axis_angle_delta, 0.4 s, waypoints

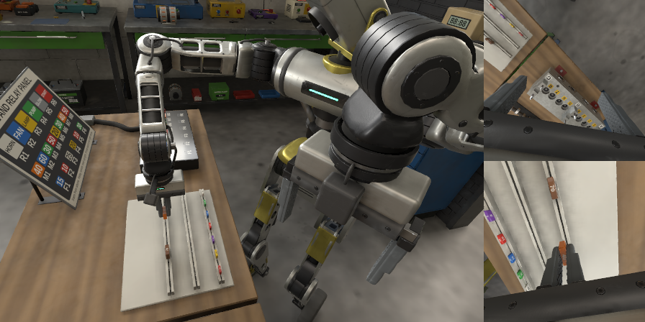R 437 -210 67, 0 0 -100, 83 -55 0, 8. L 465 192 368, 0 0 -100, 0 100 0, 110. Base. Camera 695 229 634, -62 -48 -62, -65 75 8

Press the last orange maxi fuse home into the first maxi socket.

right position: -9.3 -11.5 1.2; rotation: -0.15 0.96 -0.24 0.3; gripper: 0.0
left position: 0.0 0.0 0.0; rotation: 0.87 -0.50 -0.02 0.1
